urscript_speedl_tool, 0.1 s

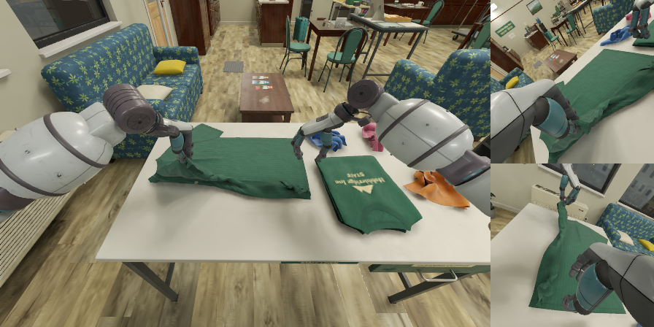R 235 483 523, 1 99 -15, -94 6 35, 45, tips 22 25 154, 30 91 154, 6 91 154. L -202 449 480, 0 100 -7, -29 -6 -95, 0, tips 21 -47 154, 30 -65 156, 6 -62 154. Base. Head 0 45. Camera 1434, 0 71 71, 100 0 0

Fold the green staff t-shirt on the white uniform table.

speedl(in_tool([0.000, 0.000, 0.000, 0.00, 0.00, 0.00]), a=5) # right
rq_move(158) # right
set_thumb([0.000, 0.000, 0.000]) # right
set_index([0.000, 0.000, 0.000]) # right
set_middle([0.000, 0.000, 0.000]) # right
speedl(in_tool([0.038, 0.102, -0.005, 0.12, -0.06, 0.10]), a=5) # left
rq_move(254) # left
set_thumb([0.000, 0.000, 0.000]) # left
set_index([0.000, 0.000, 0.000]) # left
set_middle([0.000, 0.000, 0.000]) # left
set_base([0.000, 0.000, 0.00])
set_head([0.00, 0.00])
